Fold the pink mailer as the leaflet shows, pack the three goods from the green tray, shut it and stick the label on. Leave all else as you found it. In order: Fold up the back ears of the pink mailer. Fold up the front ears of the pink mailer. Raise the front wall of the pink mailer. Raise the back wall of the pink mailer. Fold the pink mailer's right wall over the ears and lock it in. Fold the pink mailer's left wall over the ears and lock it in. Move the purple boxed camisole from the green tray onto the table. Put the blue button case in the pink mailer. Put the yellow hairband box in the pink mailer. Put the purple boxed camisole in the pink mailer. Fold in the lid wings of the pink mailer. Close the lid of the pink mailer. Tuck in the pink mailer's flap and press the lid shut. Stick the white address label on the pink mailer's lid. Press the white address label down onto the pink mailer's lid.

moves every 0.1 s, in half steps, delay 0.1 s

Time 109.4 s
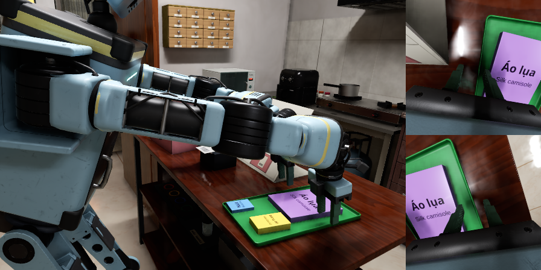C518 R586617413515599506526501403042e516541368 L573617463516599504526500404042e502547504

R494526513e498508518 L505526485
R494512516e498506516 L504514483
R498504511e498504508 L504504488
hold
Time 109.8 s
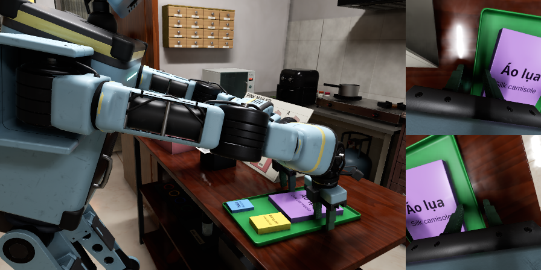C518 R585620415516599505526501403041e516542371 L573620460516599504527500404041e502548499

R499504506500500500500
hold
hold
R496480505 L500480496
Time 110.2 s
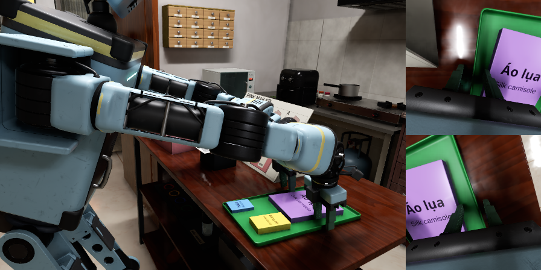C518 R585620415516599505526501403041e516542371 L573620460517599504527500404041e502549499

R490458507 L495458496500502500500
R474446505502504499500 L487446494499506498500e504466536
R453456504503510501500 L472456494497512499500
R431468504501518502500 L460468497498518501500
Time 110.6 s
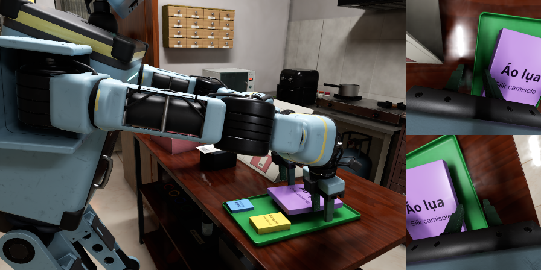C518 R580612414517598504522500402041e517535362 L571612460517598504523500403041e502543506

R416478507501522502500e497460447 L451478498498524501500
R407484510501524502500e496464453 L446486501497526499500
R402488514504524502500e495472463 L442490502497526499500
R398494519502524503500e495480474 L439496506498526501500
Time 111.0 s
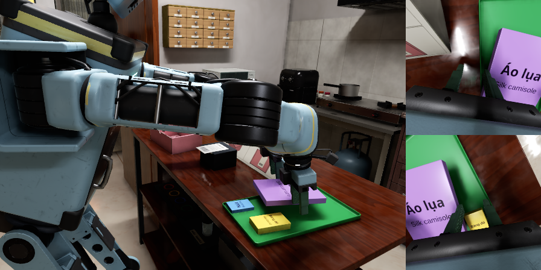C518 R562609415517599501505500400041e516528352 L560609462517598501506500400041e499542519

R403492523501524502500e497482488 L441494508498526501500
R402498525501524502500e501490497 L440500510498526501500
R409498525503522501500e501494502 L445500511497524499500
R441498519504514502500e500498504 L464500504
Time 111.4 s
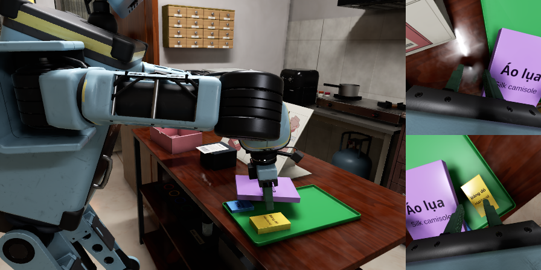C518 R542609419517598498487500401041e516525350 L548609466518598499488501401041e495541530

L486496497498506501500
hold
hold
hold
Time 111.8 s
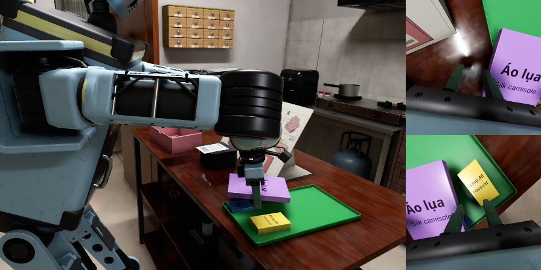C518 R539609420516599498485500401041e516525351 L547609466517599498486501401041e495541530

R459496522502510499500 L474500507497512499500
R421496537502522499500 L453500519497524499500
R403498546503526501500 L444502527498528501500
R406498549501526502500e507506551 L445502529498528501500
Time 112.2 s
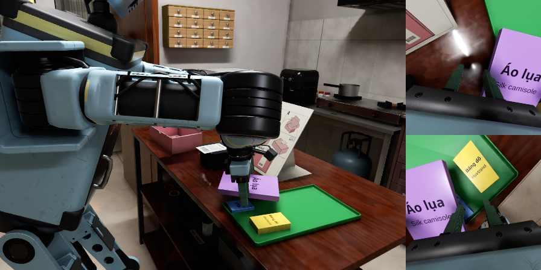C518 R526608425516599496473500404041e517526355 L540609470517598496473501404041e490541538

R409502551501526502500e506508565 L447506529498528501500
R413504557503528501500e503514572 L449506531498528501500
R416508562503528501500 L451510534498528501500
R419510567500528500500 L456512538498528501500
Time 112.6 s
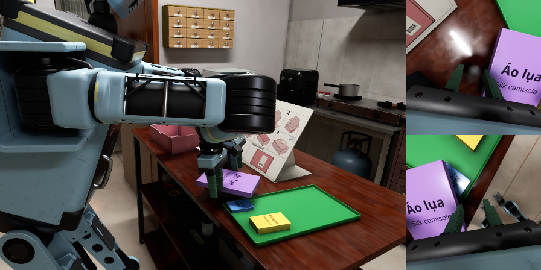C518 R507610436515599493454500411041e517529370 L530610478516598493455501411041e483540548

R425516572500528500500 L458520542498530501500
R432522572502528499500 L462526544498530501500
R444528567503524501500e479534578 L467532541498524501500
R457532559503518501500e477530567 L472534537498518501500
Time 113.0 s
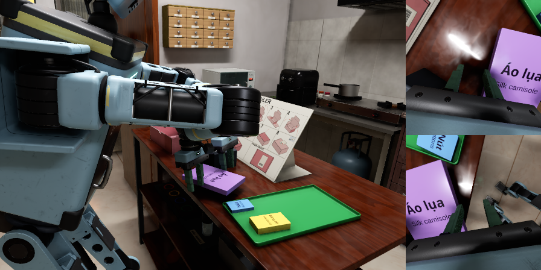C518 R493615451513599490438500422041e514537388 L523616487514598489438500421041e474541556

R473534543502510499500 L479534526
R484534527 L485534517
R496520512 L490522507
R502506506 L493508500501502502500
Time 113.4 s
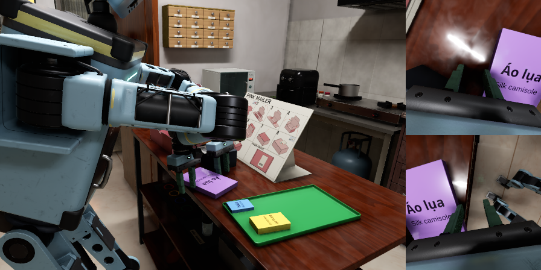C518 R488621457512599489434500425041e511542395 L520622492514598488435500424041e470543558

hold
hold
R503480491 L506484501e504486502
R505460478502500499503 L514466500e507478500
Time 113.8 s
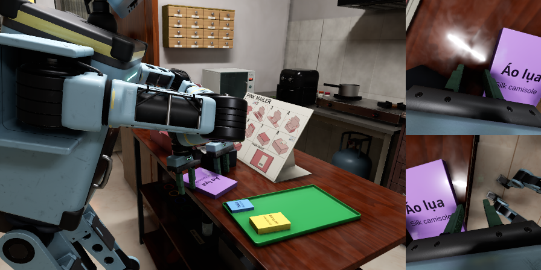C518 R488620456512599490434500425042e511542395 L521621492513598489434500424042e471542558

R515450464502496499500 L520452490500502500500e512476497
R526454452500490500504 L515454476498506501500
R540466441499480498500 L513468461498512501500
R553476430499472498505 L512480449499516498500
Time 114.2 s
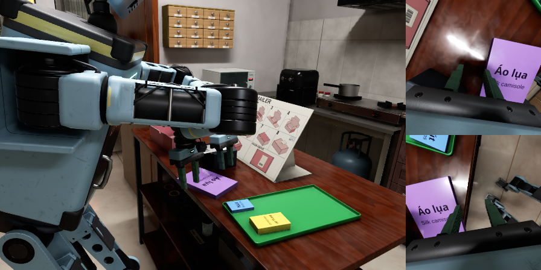C518 R493610447514599491440501420048e516534383 L524612487513598487431499428042e475538556

R558486424499468498500e513464410 L506492444499518498500
R562490422499468498505e508464406 L505496442499518498500
R560492420499468498500e502468403 L506498439500518500500
R560494420499468498505e496474402 L506500439500518500500
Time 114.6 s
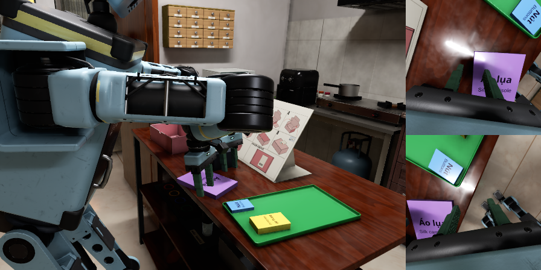C518 R506608430516598494461501408058e517527363 L525611475511598485422500438042e482539549

R562492422501470497500e489472405 L506496439499518498500
R559492421499470498505 L504498440497518499500
R560492423499468498500 L504498440497518499500
R560492423501468497505 L506500439499518498500
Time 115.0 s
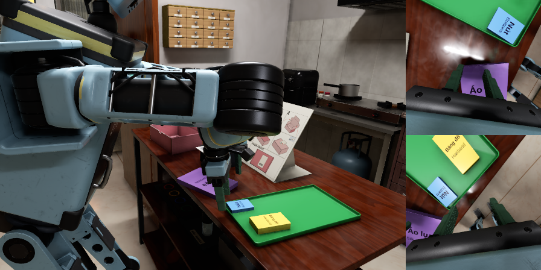C518 R519606413519598498484501401068e514522343 L526610462510598483414499449042e489541540

R560492420501468497500e466480415 L506498439499518498500
R560492420499468498505e464480423 L506496439500518500500
R560492423499468498500e462486427 L504498440500518500500
R560492423499468498504e460490435 L505498442499516498500e524498453
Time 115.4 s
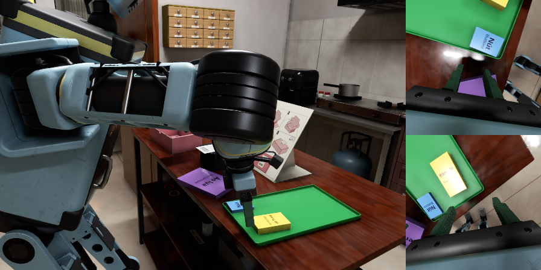C518 R532604396519598503507502400078e506519325 L527610448508598481408500461042e495542530

R560492420499468498500e462492441 L507498441499516498500e522496453
R558492427500470496500e465494453 L506496444499516498500
R534498454501482497500 L503500465498512501500
hold
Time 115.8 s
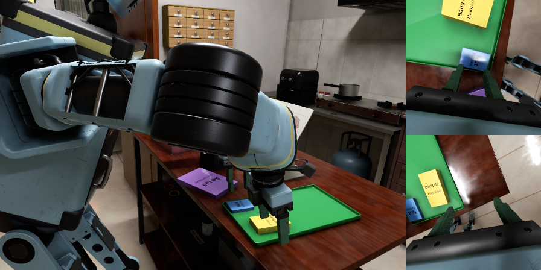C518 R543603381520598507527502404082e499517315 L528609437506598480404500471042e499541520

hold
R499498503
L500498500
hold
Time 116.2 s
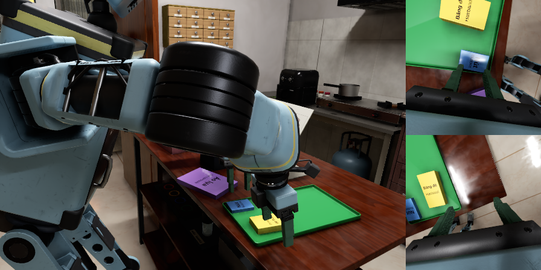C518 R543603381520598507527501404082e499517315 L528609437506598479404499471042e499541520

hold
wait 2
L505526485
L509552473500498500500
L507558474
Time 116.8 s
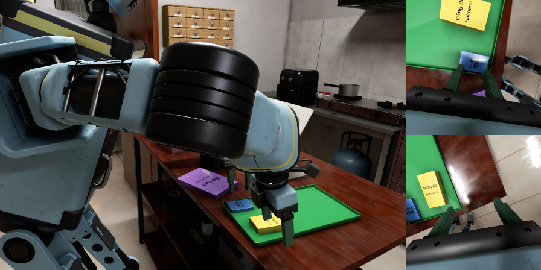C518 R543603381520598507527501404082e499517315 L529613435505598479404499471042e499545517

L507542486
L514522496
L523510502
L528510506
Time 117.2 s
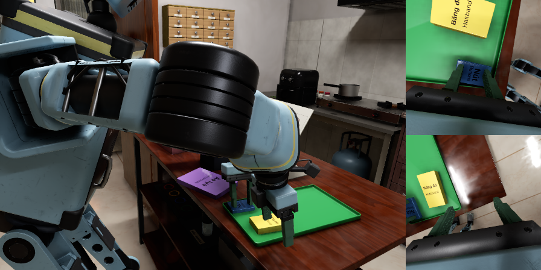C518 R543603381520598507527501404082e499517315 L532619432506598479404500471042e499547513

L526508507502500499508
L515498505
L505486504500500500527
L504478502
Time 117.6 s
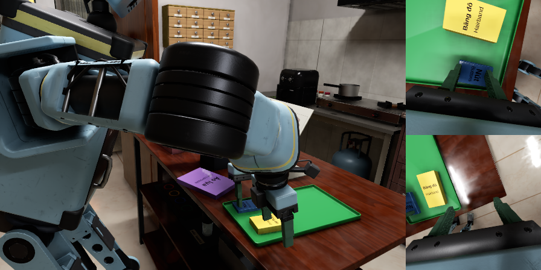C518 R543603381520598507527501404082e499517315 L536619433506598480404500471056e500547513

L501476502500500500534
L499482498
L500484500e504484502
L500490500
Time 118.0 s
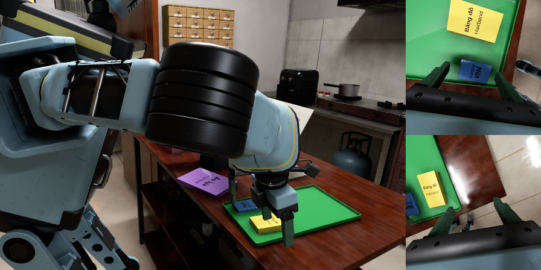C518 R543603381520598507527501404082e499517315 L536614433506598480404500471098e500544513

hold
hold
L496508505
L495516510
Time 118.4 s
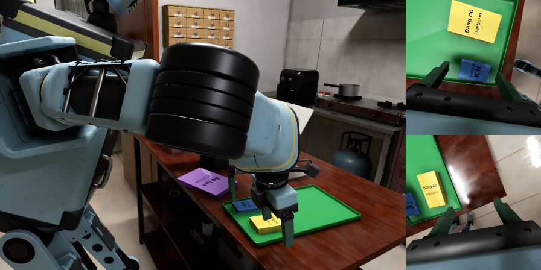C518 R543603381520598507527501404082e499517315 L536614434506598480404500471098e500544514

L493524512
L494526509
L494528506
L498528504500500500497
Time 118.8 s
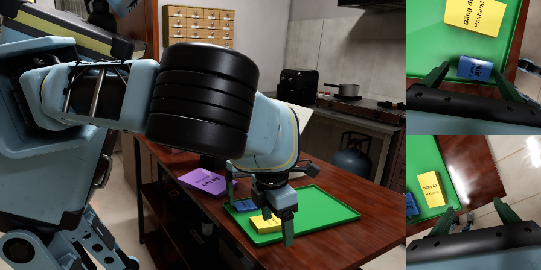C518 R543603381520598507527501404082e499517315 L534619436506598480404500471098e499547515

L496520500
L494508499
L494500499
hold
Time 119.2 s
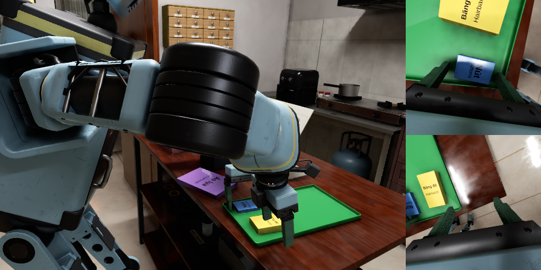C518 R543603381520598507527501404082e499517315 L533622436506598479404500471095e499548515

L500500500500500500497
hold
L500498500500500500497
hold
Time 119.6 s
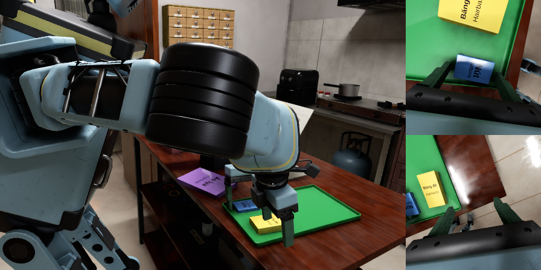C518 R543603381520598507527501404082e499517315 L533622436506598480404500471089e499548515

L500500500500500500497
hold
L500500500500500500497
L500500500
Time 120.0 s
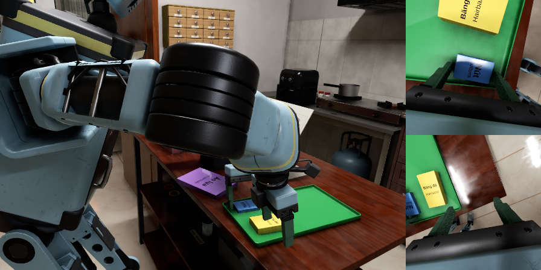C518 R543603381520598507527501404082e499517315 L533622436506598480404500471083e499548515

L500500500500500500497
hold
L500500500500500500497
hold
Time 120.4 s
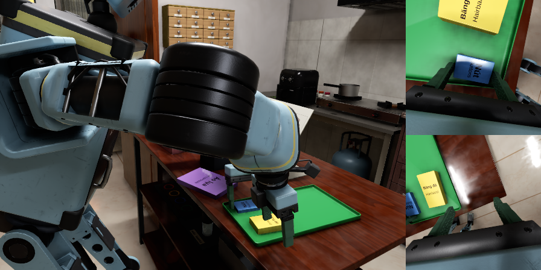C518 R543603381520598507527501404082e499517315 L533622436506598480404500471077e499548515

L500500500500500500497
hold
L500500500500500500497
hold
hold
L500500500500500500497
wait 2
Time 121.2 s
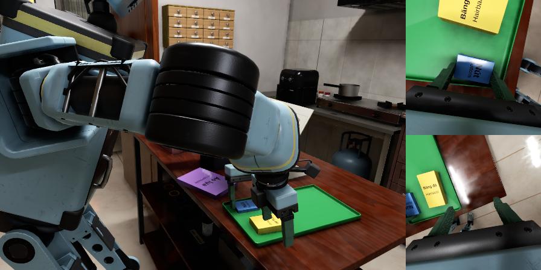C518 R543603381520598507527501404082e499517315 L533622436506598480404500471072e499548515

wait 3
L500502500
hold
hold
R501502502 L499470506
R500502507 L499440513500498500500
R500502519 L496432531499482498500e497458540
R499508532 L490444551500462500500
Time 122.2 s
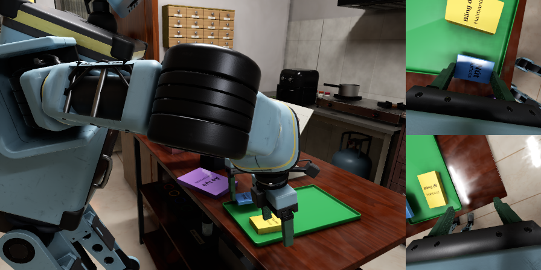C518 R543603383520598507527502404082e500518317 L533612439508598480406500466072e499543520

R501512545 L486452578500446500500
R500512555 L484458594500438500500
R498514559 L483462602498434501500
R498514559e531504551 L481462603498432501500e452476581
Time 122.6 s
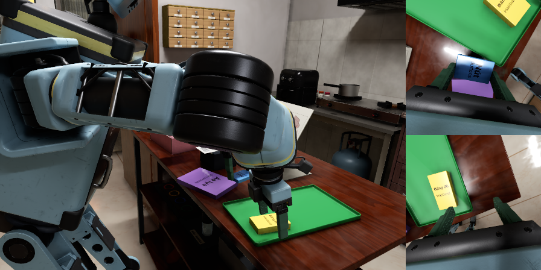C518 R543606394520598507527501404082e506520325 L530602458515598484430500429072e491538537

R498514559 L479464604501432502500e449472576
R500512559 L480464606501432502500e445476569
R500514559500500500500 L481462603500432500500e441478564
R498514556 L482466597500436500500e443482556
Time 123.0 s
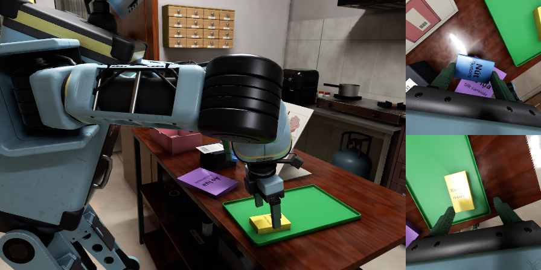C518 R543609407520598507527501404082e512521337 L526594480521598494473500404072e479533553

R498508534 L489478560501460502500
L496494519
L500500500
L502500499500500500500
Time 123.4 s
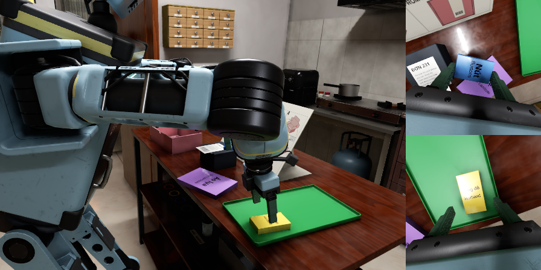C518 R543610411520598507527501404082e513522341 L524592488521598498491500400072e475531557

L500500500
hold
R501504502
R508516505
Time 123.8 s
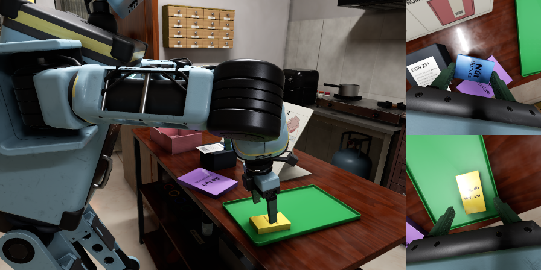C518 R543610411520598507527501404082e513522341 L524592488521598498491500400072e475531557

R514530507500498500497
R514538507
R512536504
R507534503
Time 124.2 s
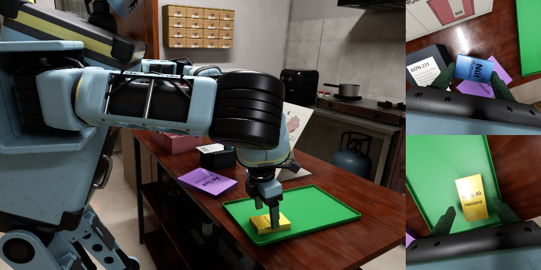C518 R545617413520598507528501404079e514527344 L524592488521598498491500400072e475531557

R503528501
R500518500
hold
R500500500500500500497
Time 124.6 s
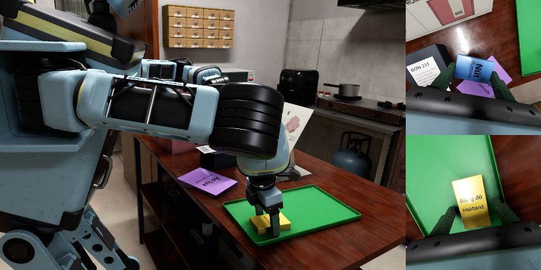C518 R546621413520598507528501404079e514530345 L524592488521598498491500400072e475531557

hold
hold
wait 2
R500500500500500500497
hold
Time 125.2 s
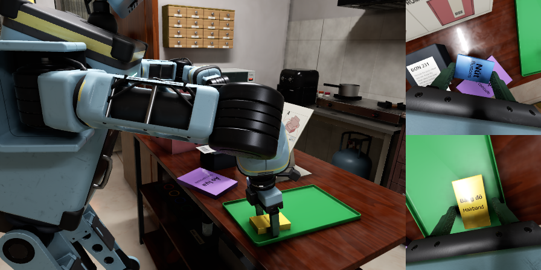C518 R546621413520598507528501404073e514530345 L524592488521598498491500400072e475531557

R500500500500500500497
hold
R500500500500500500497
hold
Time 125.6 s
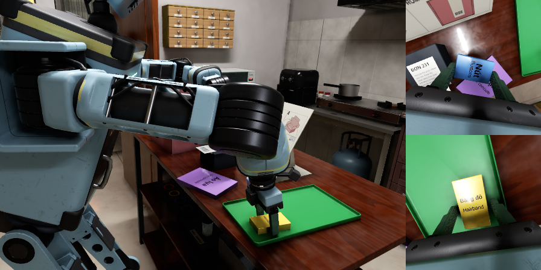C518 R546621413520598507528501404067e514530345 L524592488521598498491500400072e475531557

R500500500500500500497
hold
R500500500500500500497
hold
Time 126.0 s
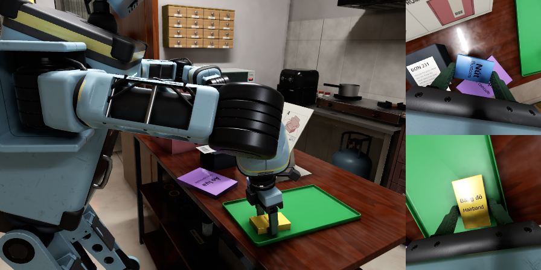C518 R546621413520598507528501404061e514530345 L524592488521598498491500400072e475531557

R500500500500500500497
hold
R500500500500500500497
hold
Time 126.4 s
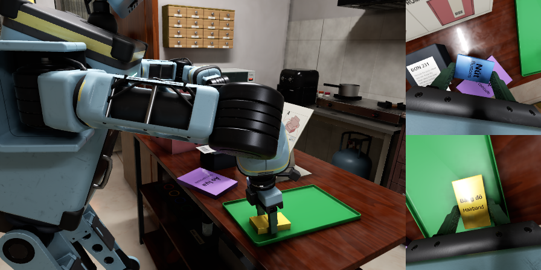C518 R546621413520598507528501404055e514530345 L524592488521598498491500400072e475531557

R500500500500500500497
hold
hold
R500500500500500500497
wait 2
R497470502
R491442504e498460494
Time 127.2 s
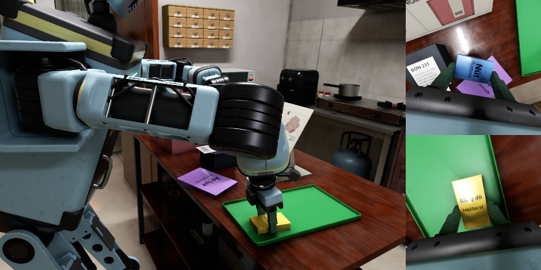C518 R546621413520598507528501404053e514529344 L524592488521598498491500400072e475531557

R477430512500508500500
R459438522498514501500
R441444534498520501500
R429448541500526500500
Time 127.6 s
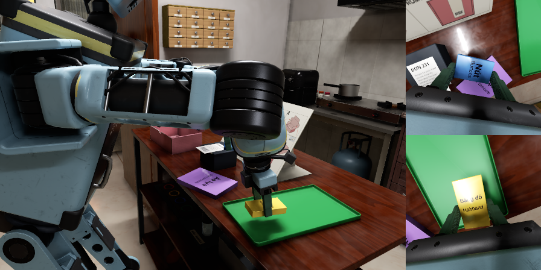C518 R539607416520598505521501402053e514520345 L524592488521598498491500400072e475531557

R421450544500528500500e507470536
R418452543499528503500e507470548
R418450543499528503500e505468549
R426454541500526500500e503472553
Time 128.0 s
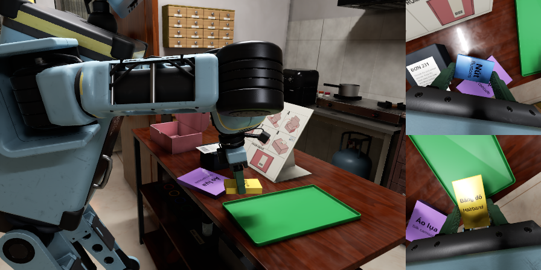C518 R522596426521598501500501400053e516514355 L524592488521598498491500400072e475531557

R452472526500516500500
R482492509
hold
hold
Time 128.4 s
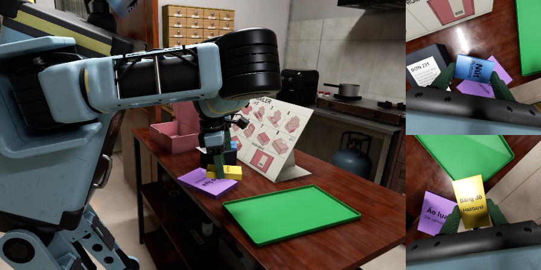C518 R514591430521598499490501400053e516512359 L524592488521598498491500400072e475531557

hold
hold
B500501503
B499504511
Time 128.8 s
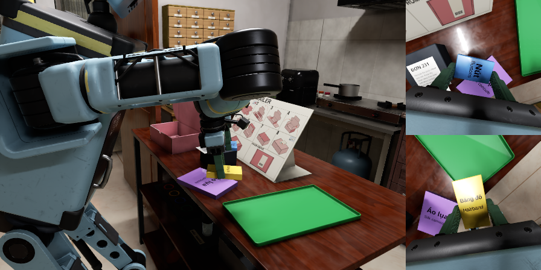C518 R514591430521598499491501400053e516512359 L524592488521598498491500400072e474531557

B498508523
B497512536
B495516547
B494519556
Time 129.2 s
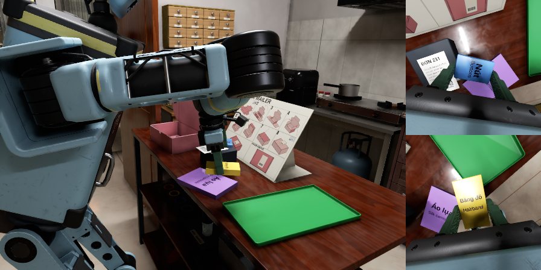C518 R513591442521598501499501400053e521512374 L518592500521598499499500400072e460531567

B493521564
B493523571
B492525575
B492526577
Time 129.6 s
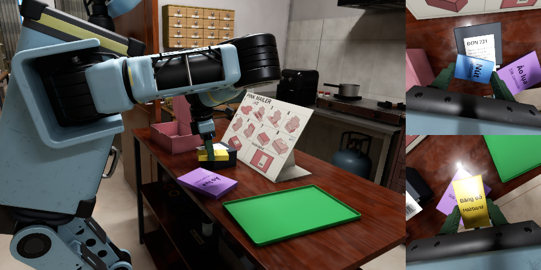C518 R504591470520598505519501402053e525512406 L498592528521598504519500402072e426531582

B492526578
B492525576
B492523572
B493521566
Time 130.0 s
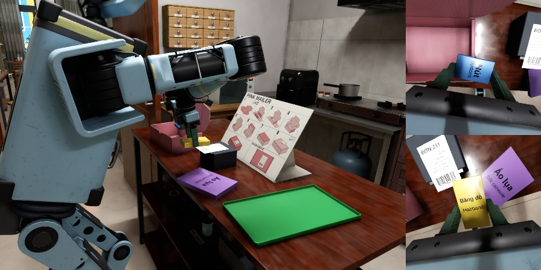C518 R487591499518598509540501409053e523512442 L468592555520598508541499409072e386531591

B494519558
B495517549
B496513538
B498509526
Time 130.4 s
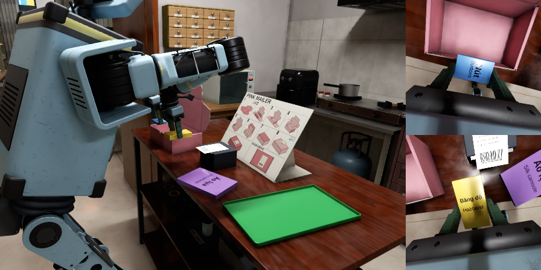C518 R471591517517598512555501416053e516512464 L443592569518598511555499417072e359531591

B499504514
hold
hold
hold
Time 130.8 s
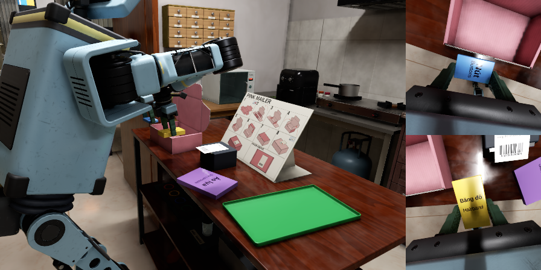C518 R467591521516598513558501419053e515512468 L437592571518598512558499419072e355531591

hold
hold
L536506529500502500500
L570516557500504500500
